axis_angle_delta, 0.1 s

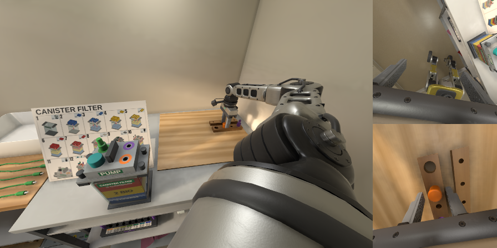R 247 -678 56, 0 0 -100, 71 -70 -1, 44. L 362 178 417, 0 0 -100, 0 -100 0, 110. Base. Head -54 38. Camera 91 -70 506, 46 -64 -61, -81 -59 0

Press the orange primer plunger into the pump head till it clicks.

right position: 0.0 0.0 -0.8; rotation: -0.80 -0.59 0.03 0.5; gripper: 1.5
left position: 0.0 0.0 0.0
base: 0.0 0.0 0.0
head: 0.1 0.0
